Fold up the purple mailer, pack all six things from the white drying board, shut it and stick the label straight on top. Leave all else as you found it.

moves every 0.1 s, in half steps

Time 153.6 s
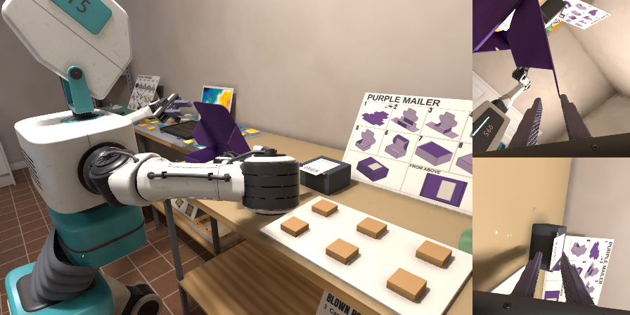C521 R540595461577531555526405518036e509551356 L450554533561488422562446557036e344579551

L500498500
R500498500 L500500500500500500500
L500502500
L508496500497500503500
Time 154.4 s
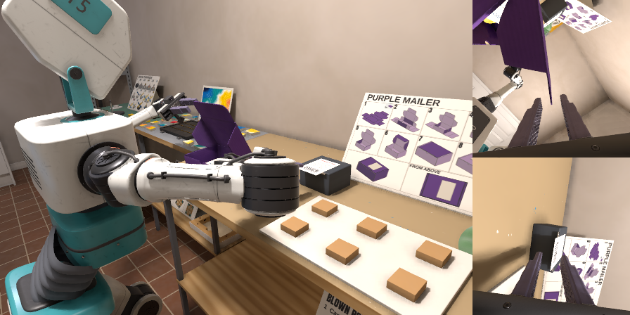C521 R540595461577531555525405518036e509552355 L458551529563487424565455561036e350583551

L537498463e531522495
L529500469e525520495
L513500485e512512495
hold
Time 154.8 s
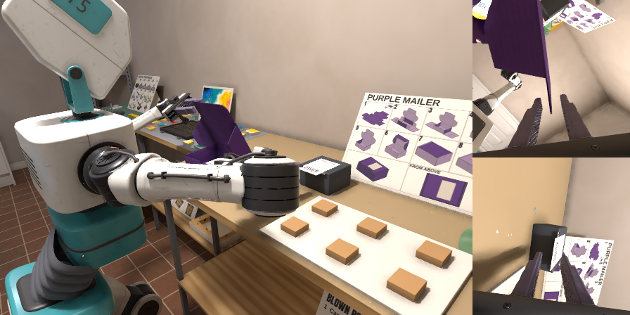C521 R540595461577531555525405518036e509552355 L463551524563487424565456561036e355587550

hold
hold
L500500500500500500464
hold
hold
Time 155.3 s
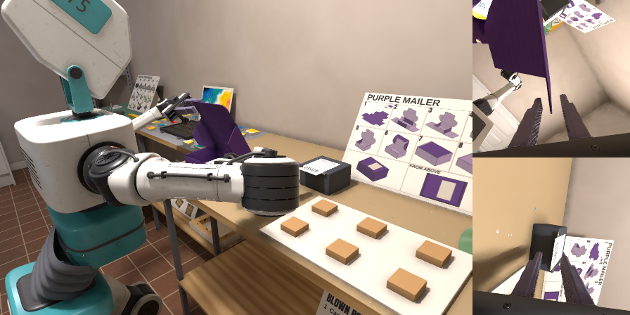C521 R540595461577531555525405518036e509551355 L462551524563487424565456561026e355587550

hold
hold
hold
L495506494509498490500e502516494
